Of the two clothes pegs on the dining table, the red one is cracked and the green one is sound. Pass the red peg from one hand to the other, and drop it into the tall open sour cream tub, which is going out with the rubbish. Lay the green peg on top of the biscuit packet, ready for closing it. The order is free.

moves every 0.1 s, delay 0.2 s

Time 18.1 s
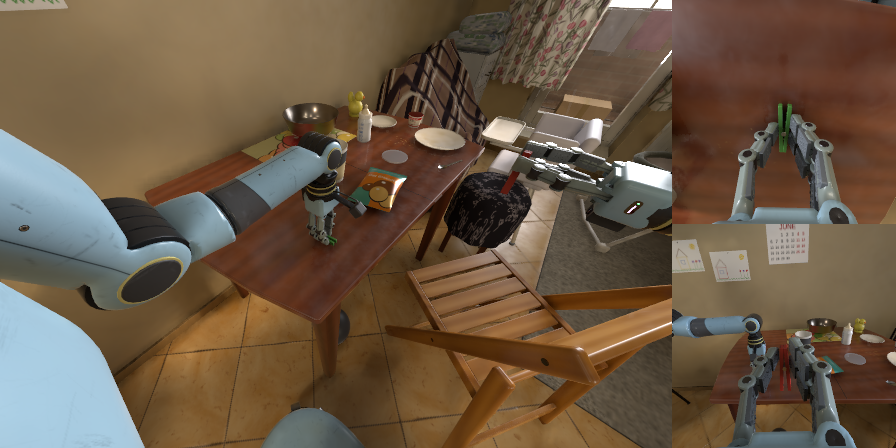C545 R567546328424500565565500576014e564537227 L490614352500600500440500420014e443550290

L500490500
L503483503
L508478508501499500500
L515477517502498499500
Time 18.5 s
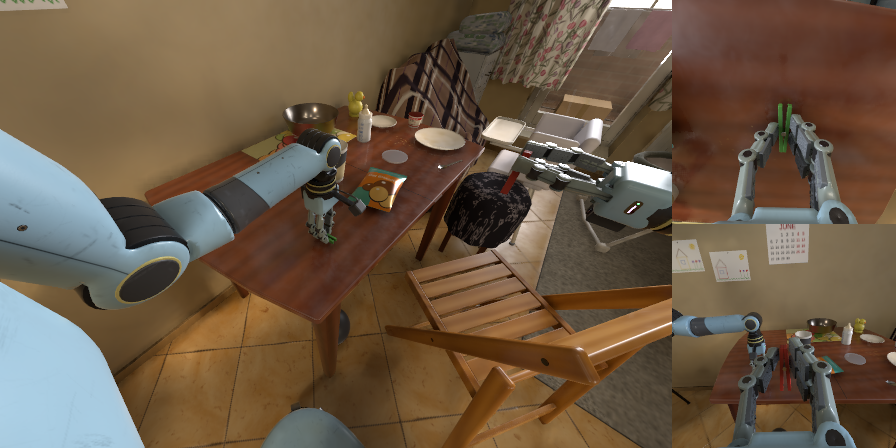C545 R567546328424500565565500576014e564537227 L490611353500600500440500420015e442550290

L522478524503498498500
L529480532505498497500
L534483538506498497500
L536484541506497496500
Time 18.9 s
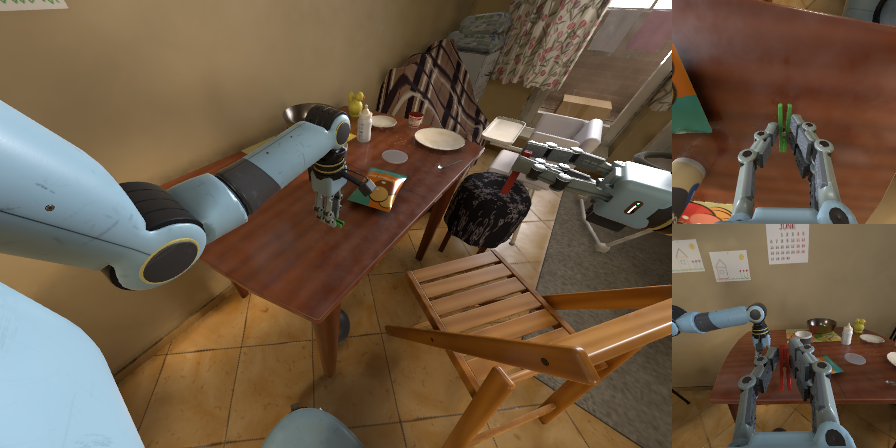C545 R567546328424500565565500576014e564537227 L498602361503600504443504418015e451547297

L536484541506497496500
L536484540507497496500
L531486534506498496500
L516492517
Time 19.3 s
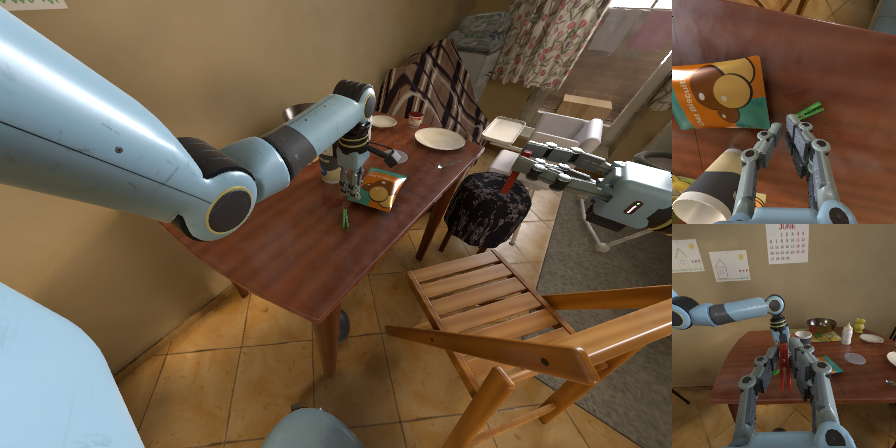C545 R567546328424500565565500576014e563537227 L513595379507599512446514417000e466537309

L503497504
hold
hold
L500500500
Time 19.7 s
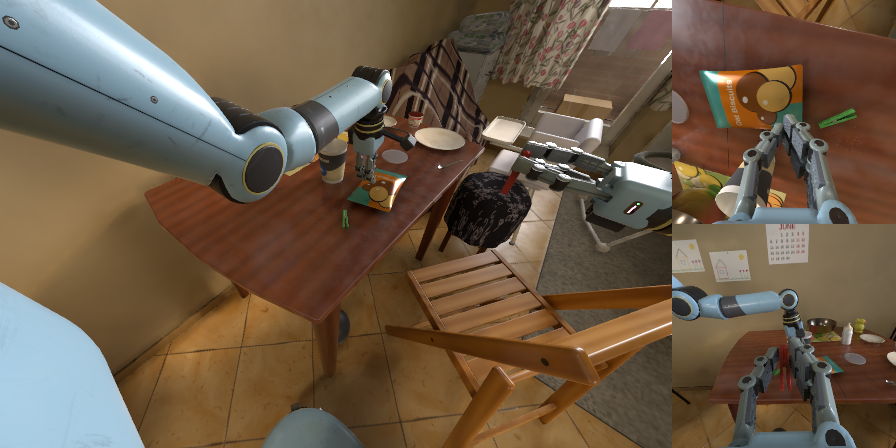C545 R567546328424500565565500576014e564537227 L519593386510598515448518417000e469533311

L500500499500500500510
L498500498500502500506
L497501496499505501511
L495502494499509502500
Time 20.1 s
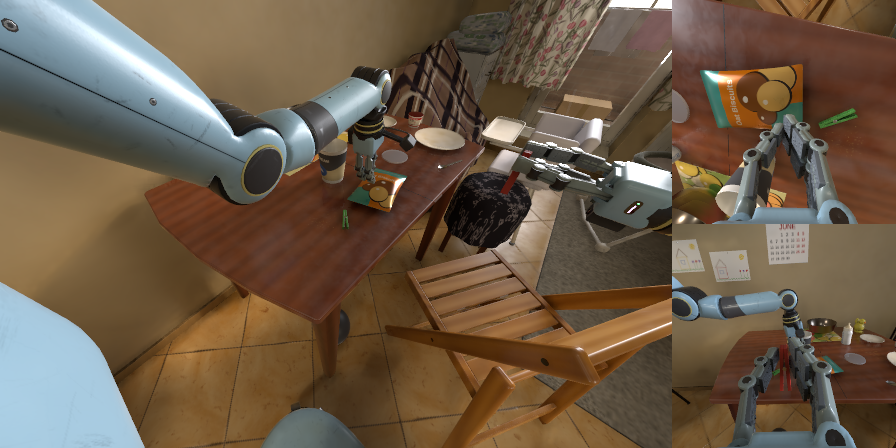C545 R567546328424500565565500576014e564537227 L519593385510598515448518417001e469534311

L493503492499513502519
L491504490499516503500
L491504489498518503512
L491505489498519503500
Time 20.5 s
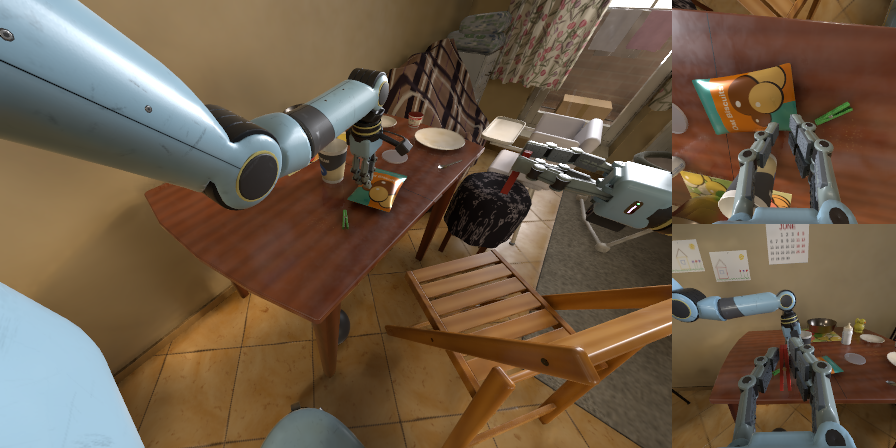C545 R567546328424500565565500576014e563537227 L517594383509599513435516426021e467536310

L491504489498519503516
L490504488498519503500
L490504488498519503515
L491505489498518503500
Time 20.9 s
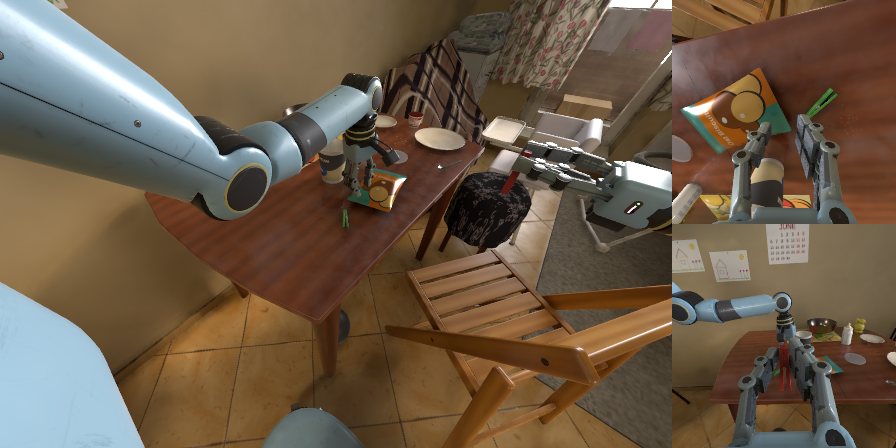C545 R567546328424500565565500576014e564537227 L512596377507600507414510450043e463538308

L490505489498518503510
L490504488498519503500
L490504488498518503500
L491504490499516503500
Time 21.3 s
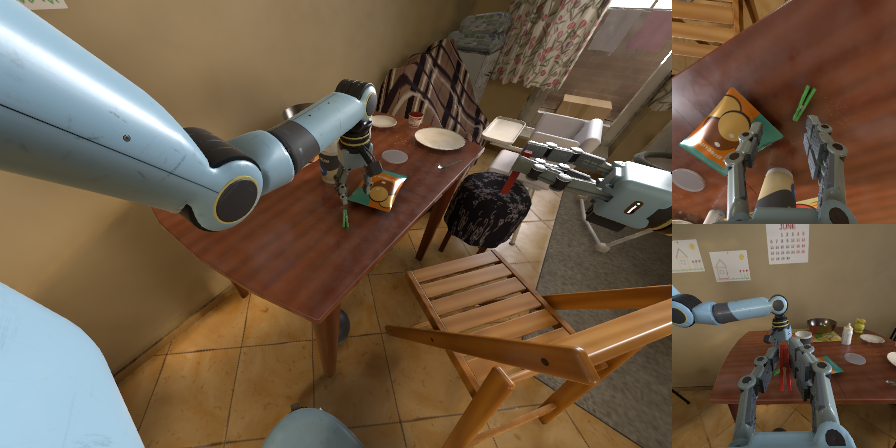C545 R567546328424500565565500576014e563537227 L508598373504600503404505473059e461540306

L493503492499514503500
L495503494499510502500
L497501496499506501500
hold
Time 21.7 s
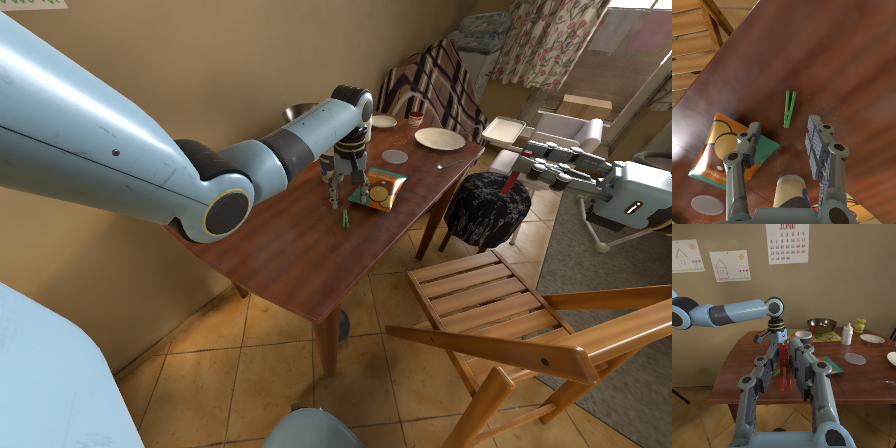C545 R567546328424500565565500576014e564537227 L505600369501600501400501496059e459542304

hold
L500501500500500500494
L499505500
L499511500500500500485
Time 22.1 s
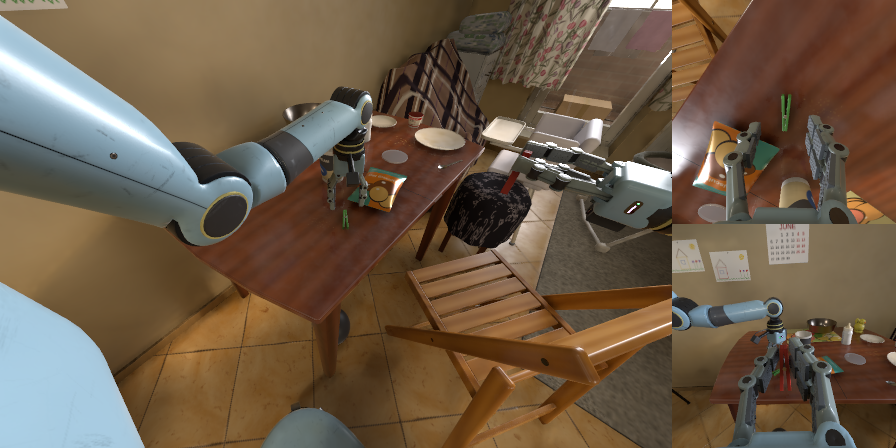C545 R567546328424500565565500576014e564537227 L504600368500600500400500500058e459542304

L498518500500501500500
L498523500500501500491
L499523500
L499519500501501500500
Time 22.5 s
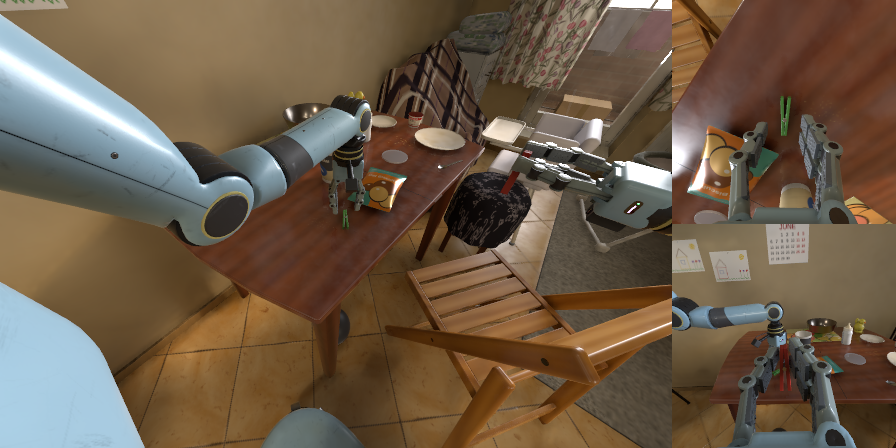C545 R567546328424500565565500576014e563537227 L504606368500600500400500501041e460542304

L499513499
L499507499500500500500
L500503500
hold
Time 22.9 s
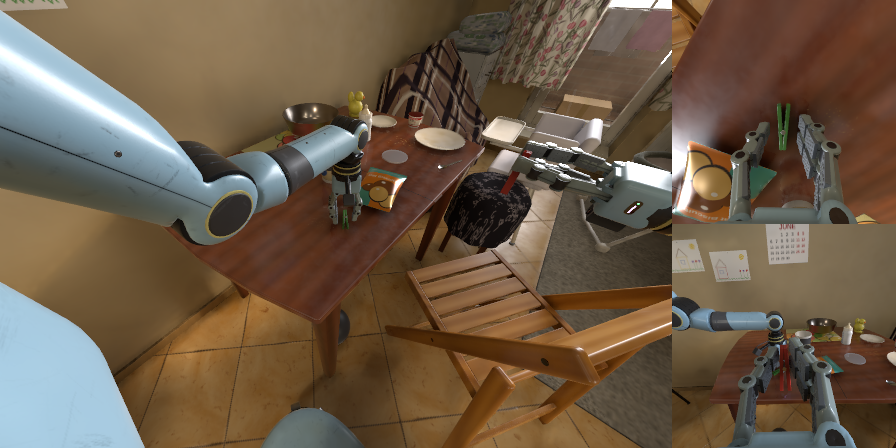C545 R567546328424500565565500576014e564537227 L503614368500600500400500501038e461542304

hold
hold
hold
hold
L500499499500500500462
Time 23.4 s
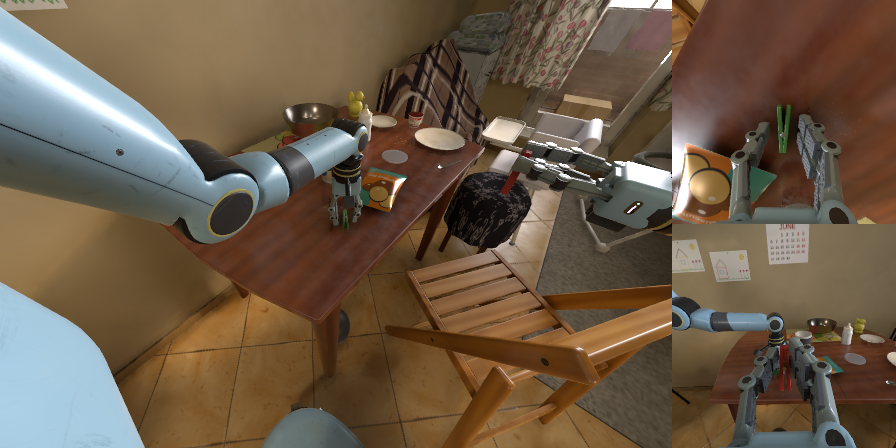C545 R567546328424500565565500576014e564537227 L504614368500600500400500501038e461541304

hold
hold
hold
hold
hold
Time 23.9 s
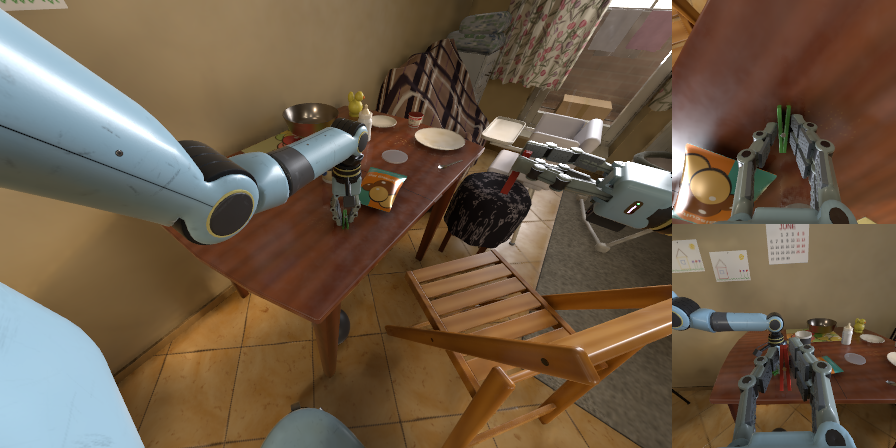C545 R567546328424500565565500576014e564537227 L504614368500600500400500501015e461542304

L500497500
L500494500
L500488501500499500500
L501483502500498500500
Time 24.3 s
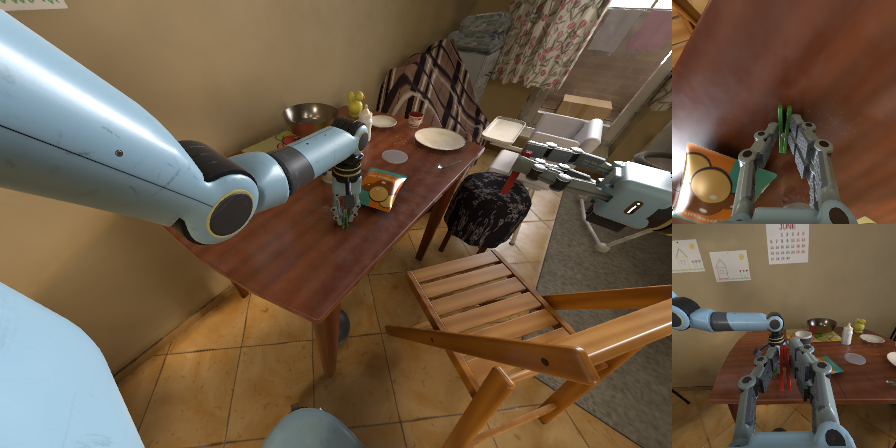C545 R567546328424500565565500576014e564537227 L504613368500600500400500501014e461542304

L504479504501495499500
L507479507501492498500
L510482511501488497500
L512487514502485497500
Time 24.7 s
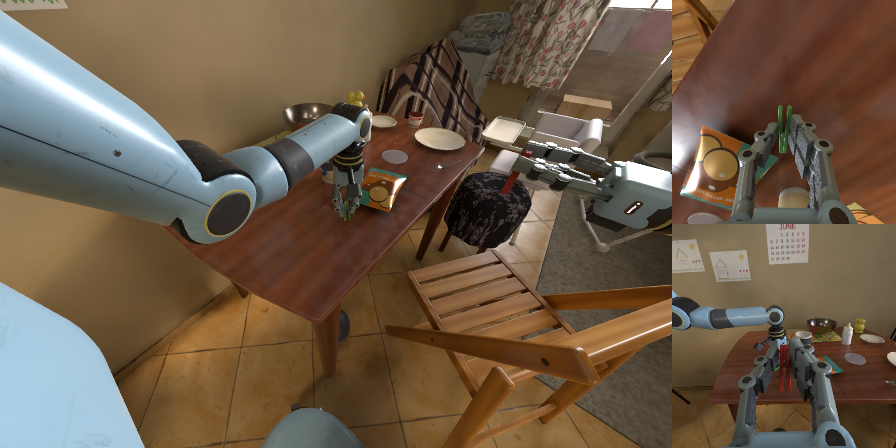C545 R567546328424500565565500576014e564537227 L505605370501600501400501494014e460541305

L514489516502483496500
L515490516502482496500
L515490516502482496500
L515490516503483496500
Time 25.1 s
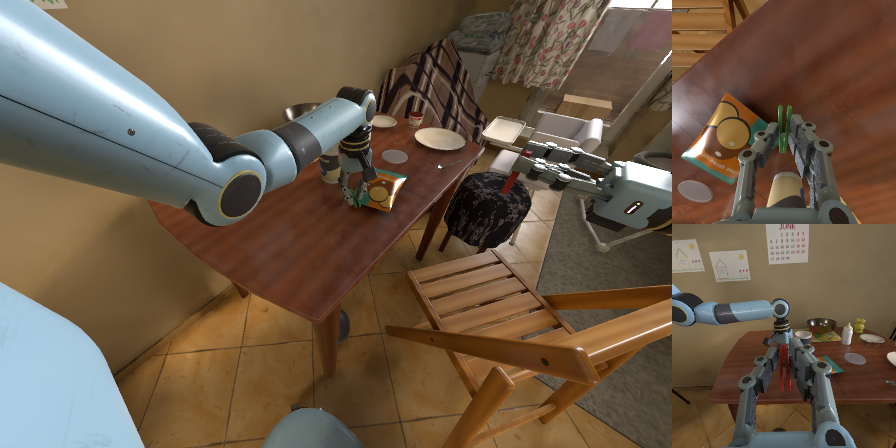C545 R567546328424500565565500576014e564537227 L511600377506600504405507469014e464537309

L514490516503483496500
L514490516503482496500
L514490516503482496500
L514490515502483496500
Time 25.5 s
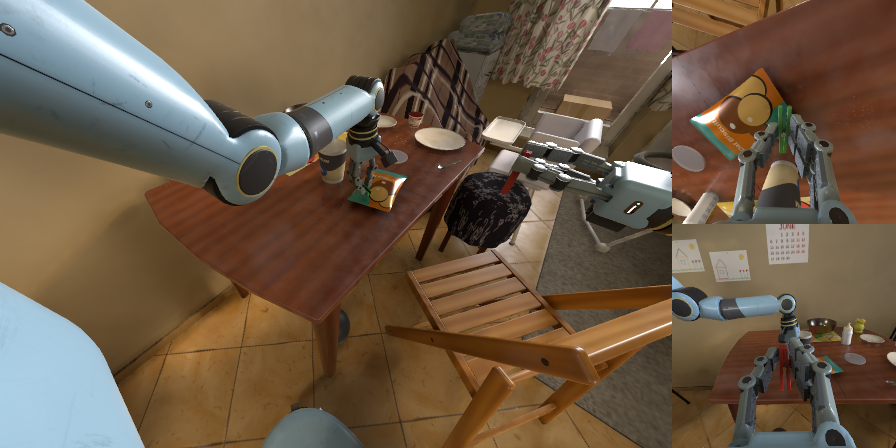C545 R567546328424500565565500576014e563537227 L518596385510599511419515443014e469533312

L514490516502483496500
L514489516503482496500
L513490515503483497500
L512491513502486497500
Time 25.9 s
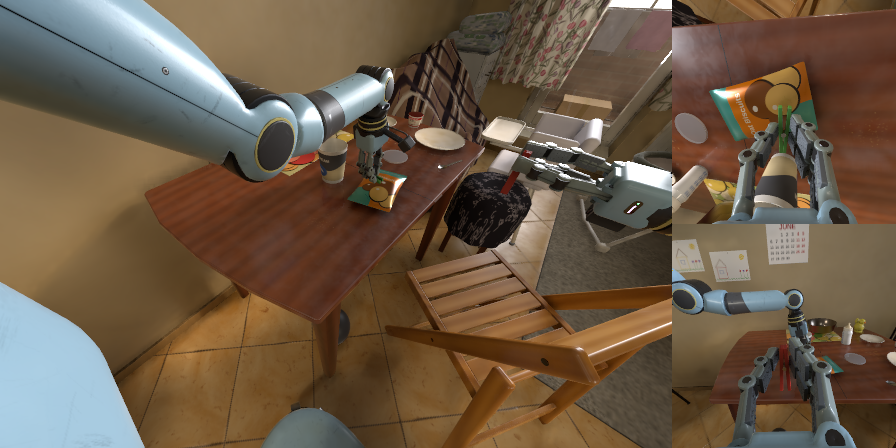C545 R567546328424500565565500576014e563537227 L524592391512598516436520426014e474527316

L509493510501489498500
L505495506501493498500
L503497503501496499500
hold
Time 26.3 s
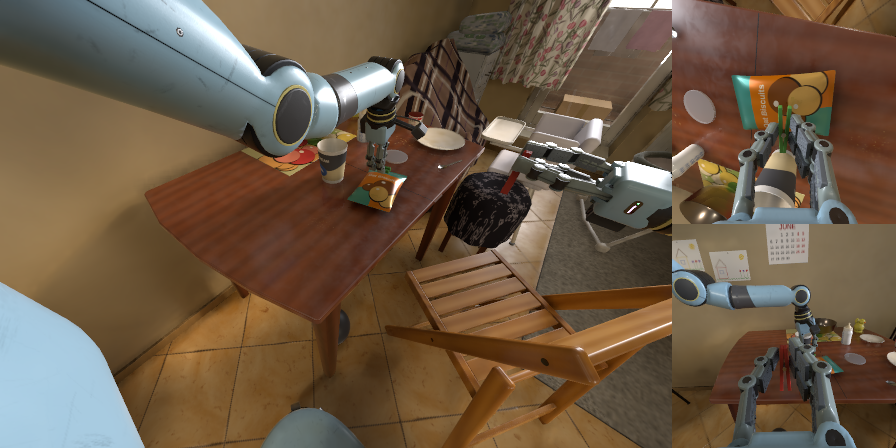C545 R567546328424500565565500576014e563537227 L528589396512597520450524417014e478522319

hold
hold
L499499500
R500498500e499506500 L499498500e499506500
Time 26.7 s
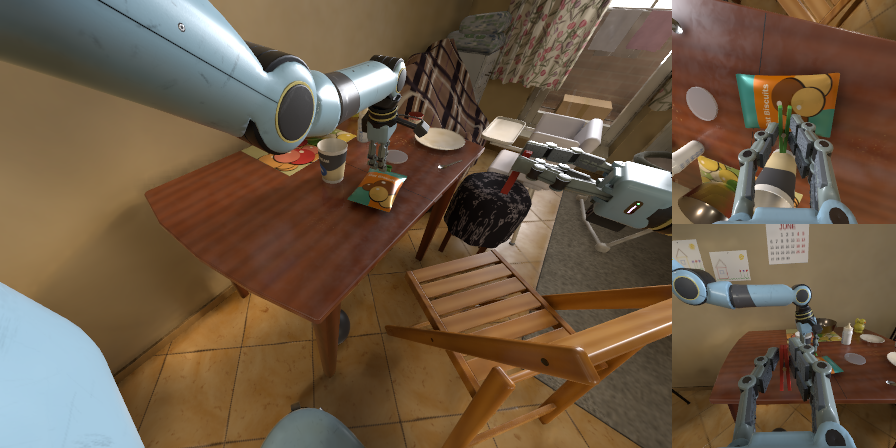C545 R567546328424500565565500576014e563537227 L528589396512597521451524416014e478522319

Re499512500 Le498513500
Re498516500 Le498518499
Re498517500 Le498518500
R500499499e499517500 L500500500e499517500
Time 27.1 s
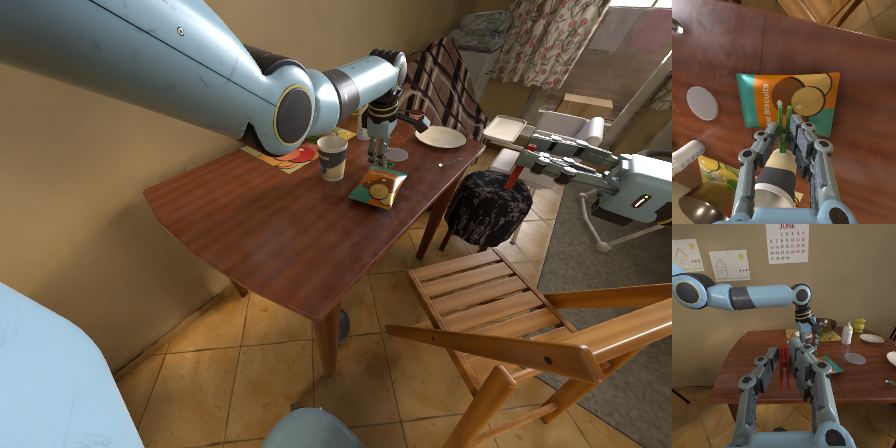C545 R567542328424500565565500576014e563537227 L528585396512597521451524416014e478523318

R500500499e499515500 Le499515501
Re499510500 L500500500
hold
hold
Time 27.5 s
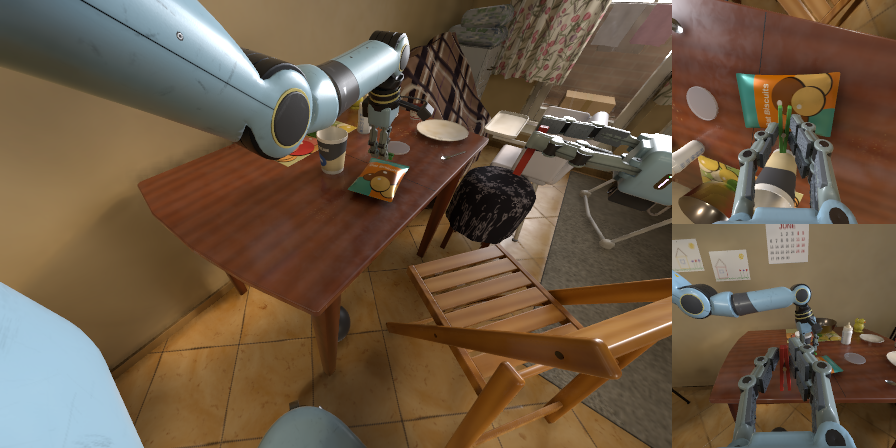C545 R567536328424500565565500576014e563538227 L528579396512597521451524416014e477523319

L500500499
hold
hold
L499500499
L499500498
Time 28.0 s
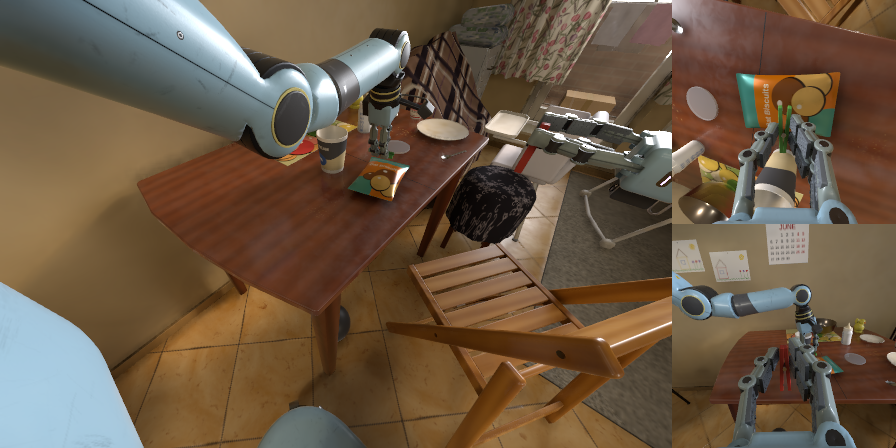C545 R567536328424500565565500576014e563538227 L528579396512597521451524416014e477523319

L499500498500500499500
L499499498
hold
hold
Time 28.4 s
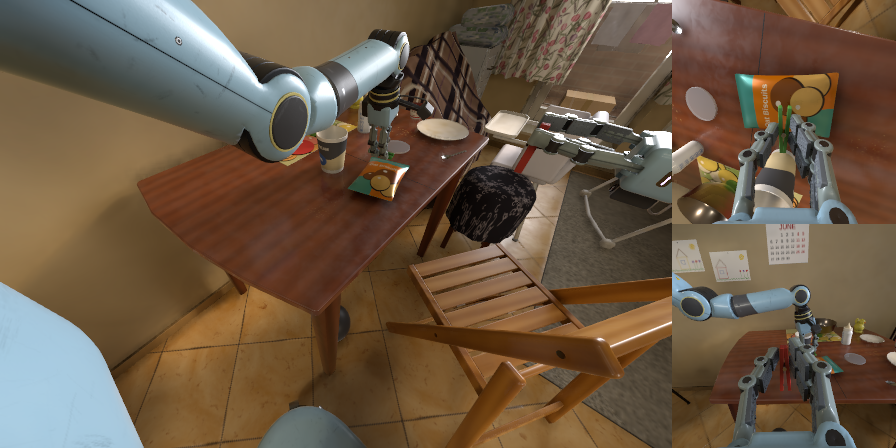C545 R567536328424500565565500576014e563538227 L528579396513597521451524416014e476524318

hold
L500505500
L499512499
L499519499
L500524499
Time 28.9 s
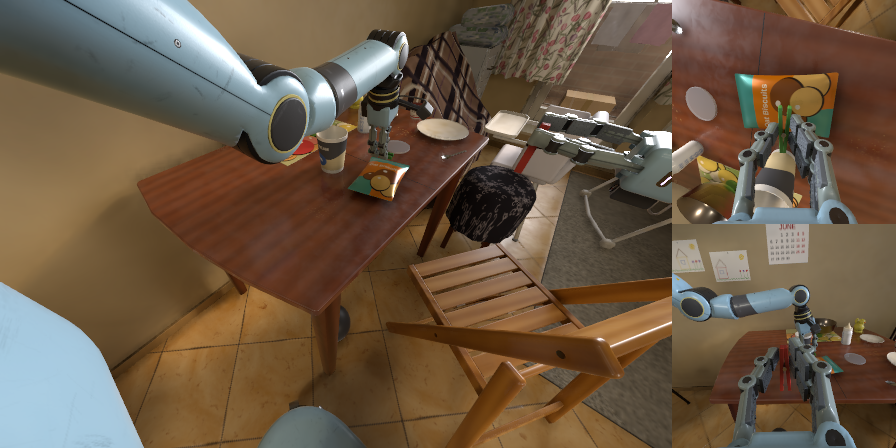C545 R567536328424500565565500576014e563538227 L528581396513597521451524416014e476524318

L500524499
L500521500
L499513500
L500506500
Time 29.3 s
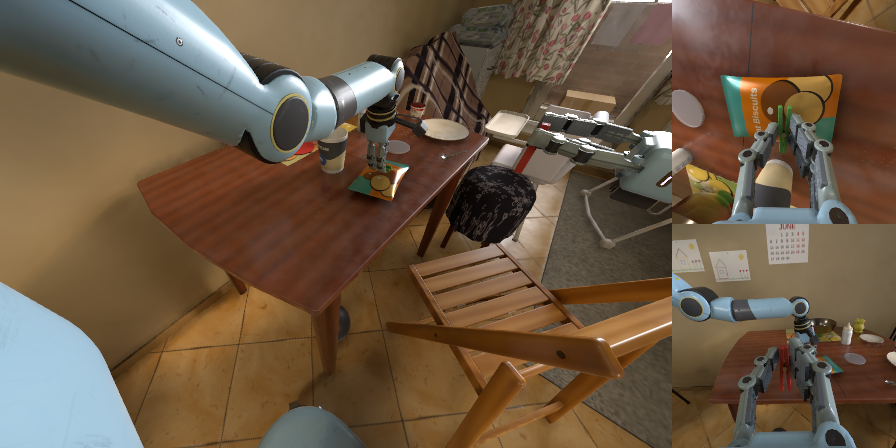C545 R567536328424500565565500576014e563538227 L528591395513597521451524416014e478523318

L500502499
L500500499
hold
hold
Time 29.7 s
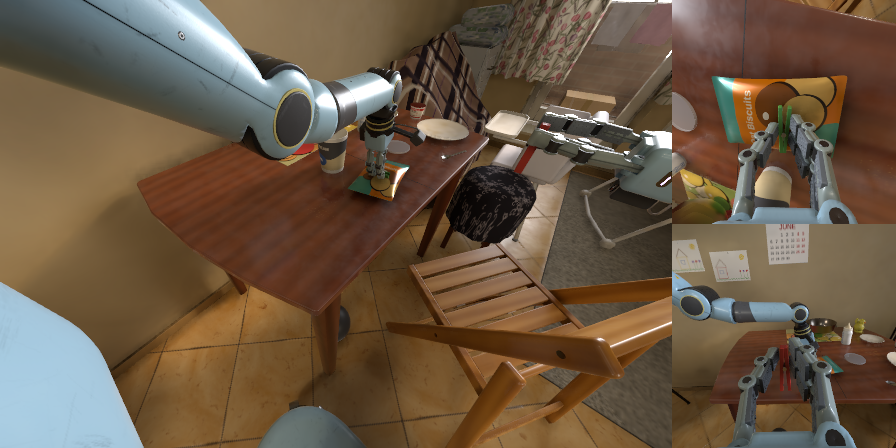C545 R567536328424500565565500576014e563538227 L528594395513597521451524416014e478523318

L499500500500500500518
hold
L500499500
hold
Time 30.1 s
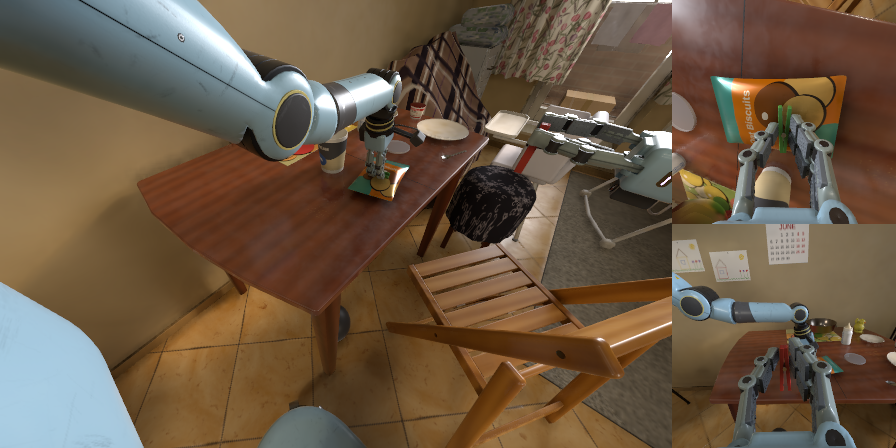C545 R567536328424500565565500576014e563538227 L527594395513597521451524416022e478523318

hold
hold
L499495499
L499490499
L499482500500499500500
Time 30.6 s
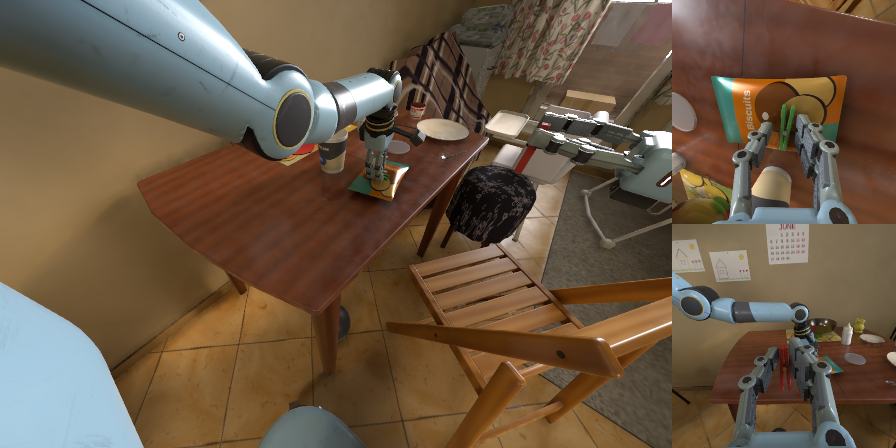C545 R567536328424500565565500576014e563538227 L527593395513597521451524416032e477524318

L497476501500498498506
L493473502499496495500
L489475503499494493514
L486478505499491490500
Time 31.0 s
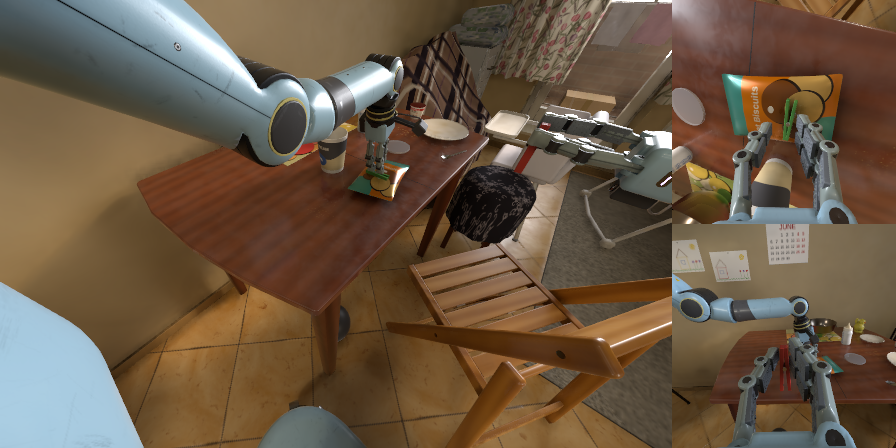C545 R567536328424500565565500576014e563538227 L526585395514597521454526415035e474526317

L483482506498489488510
L481484507498488487500
L481486507498488486511
L481489506498488486500
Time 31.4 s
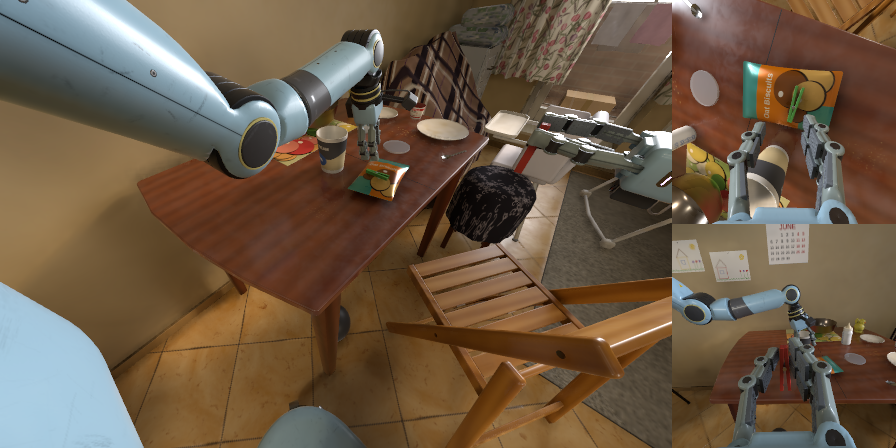C545 R567536328424500565565500576014e563538227 L520576398526594522470530409055e462530318

L481490507498488486511
L481491507498488486500
L481491507498489486511
L481493507498489486500
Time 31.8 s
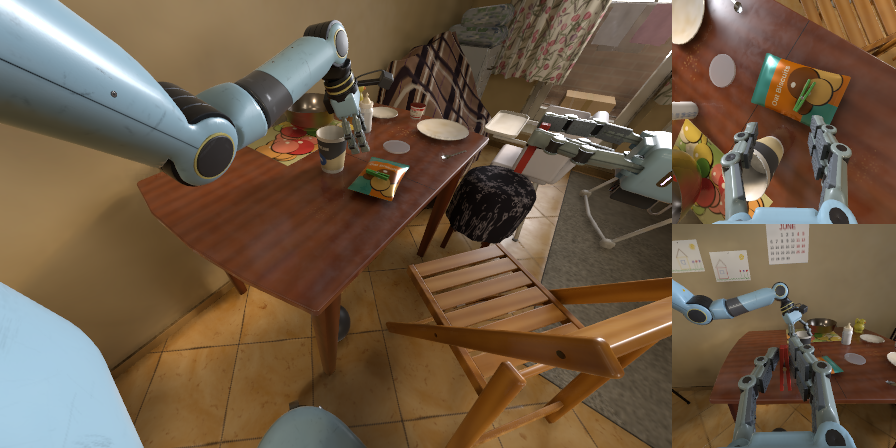C545 R567536328424500565565500576014e563538227 L512571401541588526494531405072e448532318

L480494507498488486511
L480495506498488486500
L481496507499488486511
L481498507499488487500
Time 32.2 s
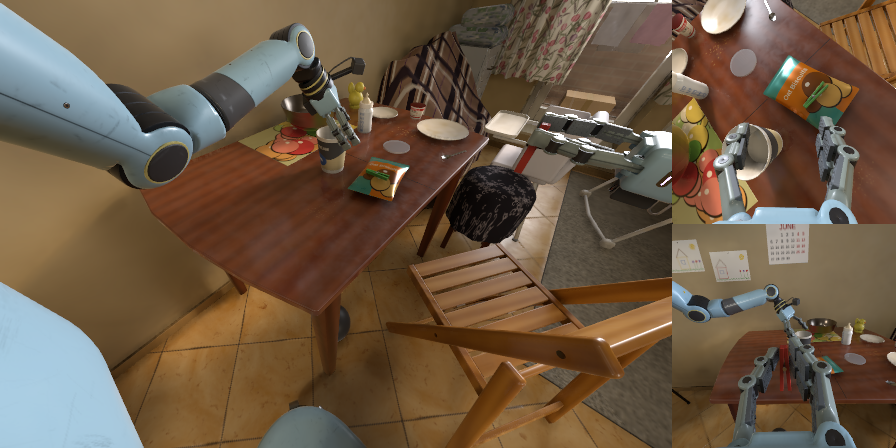C545 R567536328424500565565500576014e563538227 L504568404553579532517527405089e433532317

L480500507498488487508
L480501507498488486500
L480502507499489486500
L480504507499489487500
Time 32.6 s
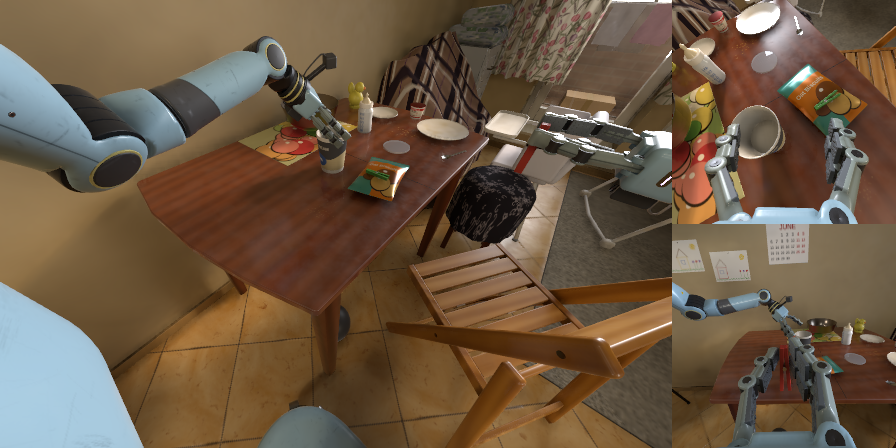C545 R567536328424500565565500576014e563538227 L496568407561568540539518410103e421532314

L481505507499488487500
L483505506499489488500
L485505505499491490500
L489504504499494493500
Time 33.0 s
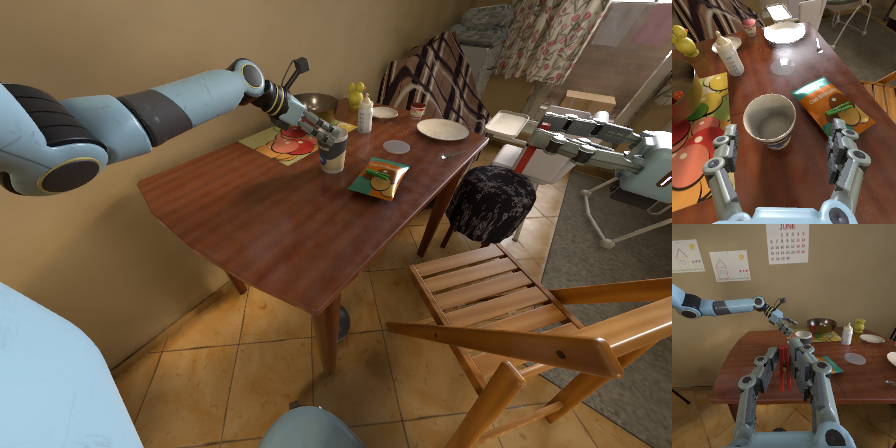C545 R567536328424500565565500576014e563538227 L486570410566555552559505419103e413531311

L493503502500496496500
hold
hold
hold
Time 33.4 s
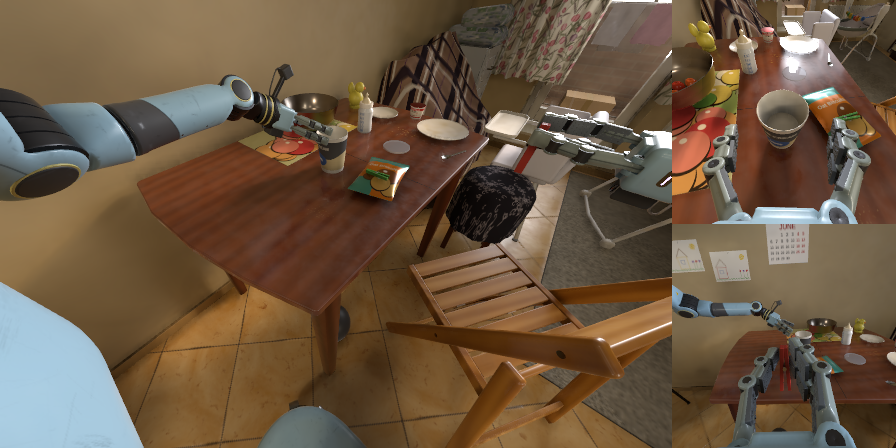C545 R567536328424500565565500576014e563538227 L483571411566550555564500423103e410531309

hold
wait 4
L502502501
L504507503
L507513507500500499500
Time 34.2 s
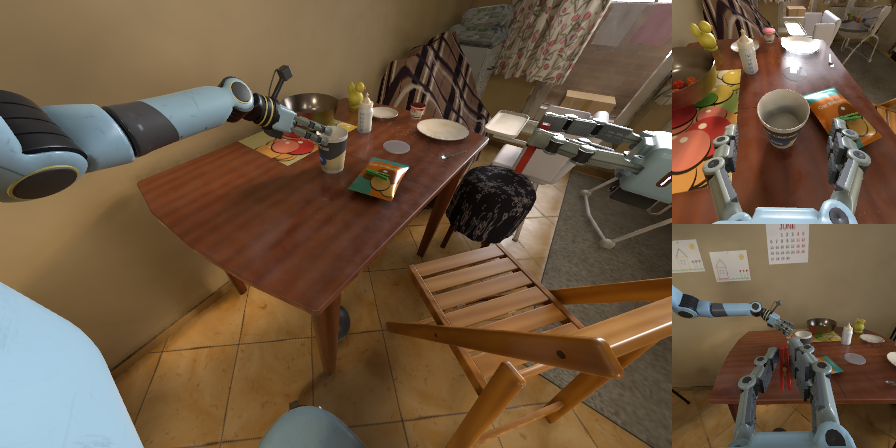C545 R567536328424500565565500576014e563538227 L483571412566550556564500423103e411531310

L510518510
L513522512
L515523513
L516519513
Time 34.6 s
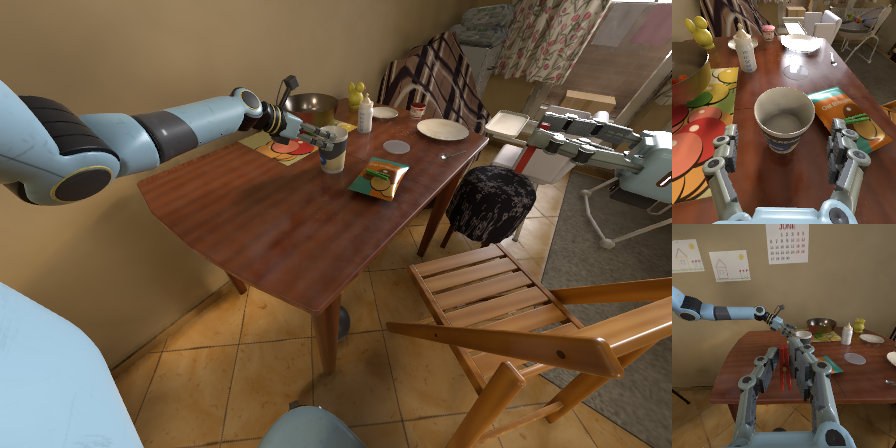C545 R567536328424500565565500576014e563538227 L487579416567550555564500423103e422534312

L515515512
L513511510
L510508508
L506504505
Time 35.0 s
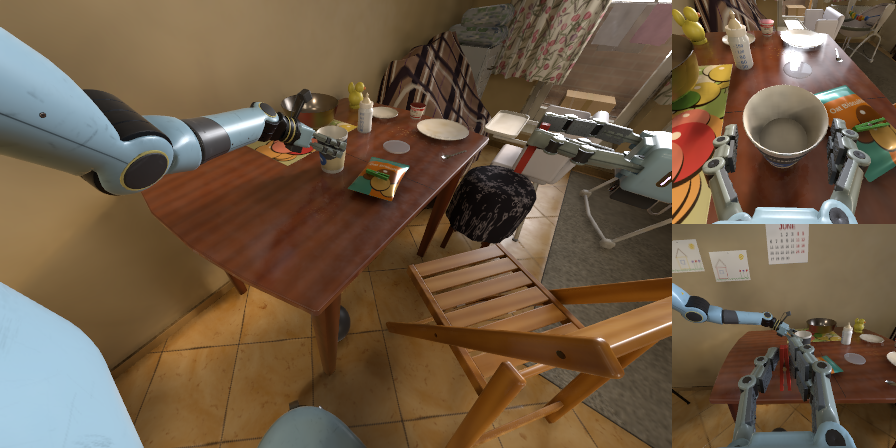C545 R567536328424500565565500576014e563538227 L494587422567550555564500423103e435533317

L504502503500500500500
hold
hold
L500500500
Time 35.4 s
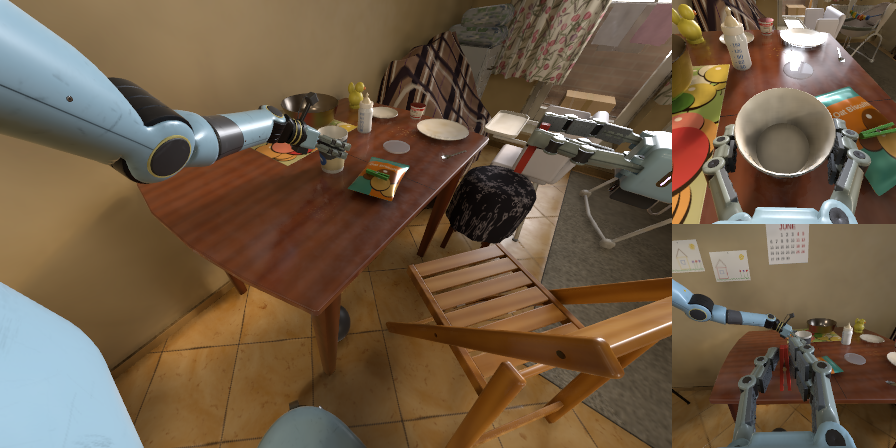C545 R567536328424500565565500576014e563538227 L496588423567550555564500423103e439531319

hold
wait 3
L499499500
hold
hold
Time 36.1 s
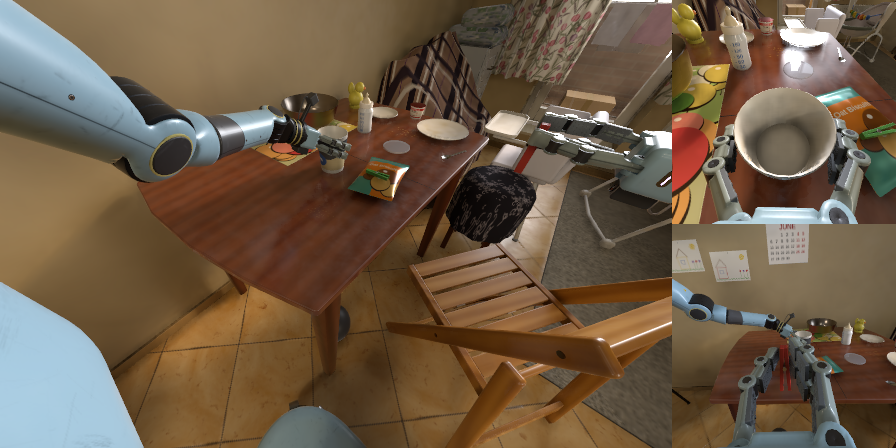C545 R567536328424500565565500576014e563538227 L496588423567550555564500423103e439531320

hold
L499499500500500500481
hold
hold
hold
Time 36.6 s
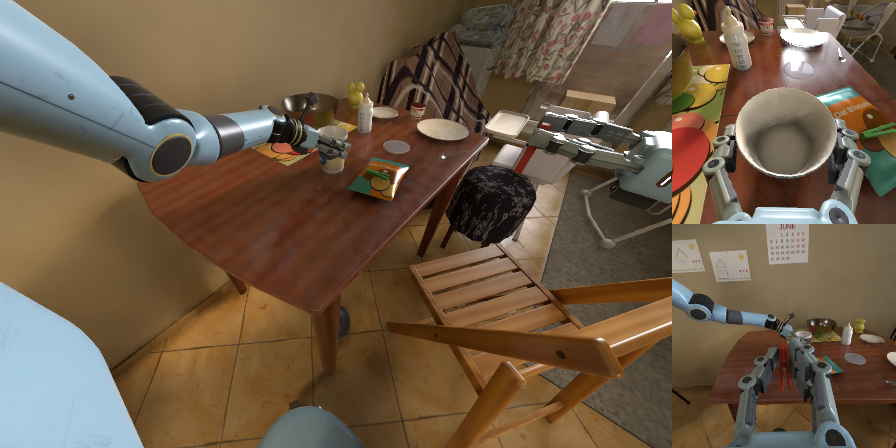C545 R567536328424500565565500576014e563538227 L496588423567550555564500423094e439531320

L500500499
hold
L500498499
L500494499
